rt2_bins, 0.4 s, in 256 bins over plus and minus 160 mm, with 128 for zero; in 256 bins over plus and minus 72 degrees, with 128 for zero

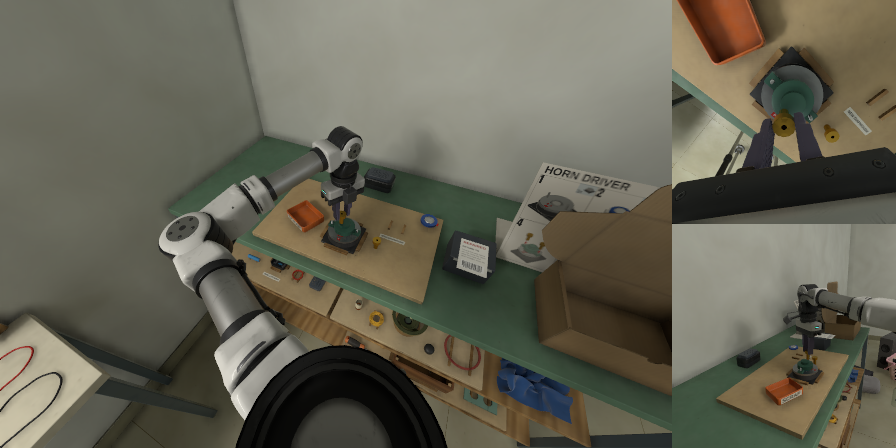R 757 12 917, 0 1 -100, 56 -83 -1, 26. Base. Camera 249 4 1433, 67 3 -74, 5 -100 0

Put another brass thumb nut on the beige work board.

0 78 76 106 128 128 153 207 128 128 128
